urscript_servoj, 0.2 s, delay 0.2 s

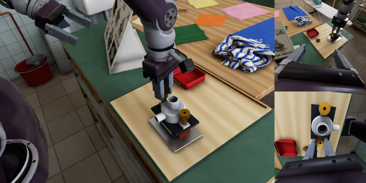R joints -1 24 26 92 0 37 -95, 462 -180 1007, 0 0 -100, -99 -10 0, 26. L joints 15 -10 31 132 95 49 27, 389 103 1147, 54 -63 -56, -80 -60 -8, 94. Torso joints 782. Base. Camera 166 -499 1393, 42 64 -65, 76 -63 -14
servoj([-0.0199, 0.4197, 0.4563, 1.6131, 0.0056, 0.6507, -1.6590]) # right
rq_move(185) # right
servoj([0.2605, -0.1791, 0.5438, 2.3030, 1.6541, 0.8542, 0.4756]) # left
rq_move(0) # left
set_torso([0.782])
set_base([0.000, 0.000, 0.0000])

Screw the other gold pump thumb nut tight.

servoj([-0.0204, 0.4296, 0.4541, 1.6016, 0.0029, 0.6656, -0.7405]) # right
rq_move(254) # right
servoj([0.2595, -0.1776, 0.5434, 2.3015, 1.6542, 0.8535, 0.4766]) # left
